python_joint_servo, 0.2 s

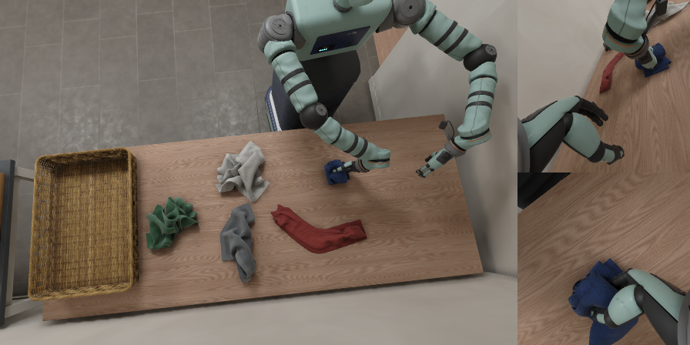R joints 97 11 -97 50 124 -110 4, 540 -67 41, 2 -88 -47, -1 47 -88, 13, tips 13 28 103, 18 52 104, 4 55 104. L joints 72 63 -52 83 114 -70 0, 608 227 150, 0 -1 -100, -64 77 0, 46, tips 13 -10 105, 18 -69 106, 3 -69 106. Torso joints 211. Base. Camera 700 -414 1186, -19 3 -98, 22 98 -1
right.servo_j([1.695, 0.198, -1.689, 0.878, 2.156, -1.919, 0.068])
right.gripper.move(0.013)
right.move_thumb(0.013, 0.028, 0.103)
right.move_index(0.018, 0.052, 0.104)
right.move_middle(0.004, 0.055, 0.104)
left.servo_j([1.259, 1.101, -0.914, 1.452, 1.996, -1.222, 0.007])
left.gripper.move(0.046)
left.move_thumb(0.013, -0.010, 0.105)
left.move_index(0.018, -0.069, 0.106)
left.move_middle(0.003, -0.069, 0.106)
torso.move(0.211)
base.move(0.000, 0.000, 0.000)

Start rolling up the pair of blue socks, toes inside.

right.servo_j([1.693, 0.204, -1.683, 0.879, 2.159, -1.917, 0.060])
right.gripper.move(0.000)
right.move_thumb(0.013, 0.031, 0.102)
right.move_index(0.018, 0.050, 0.103)
right.move_middle(0.004, 0.055, 0.105)
left.move_thumb(0.013, -0.010, 0.104)
left.move_middle(0.003, -0.069, 0.105)
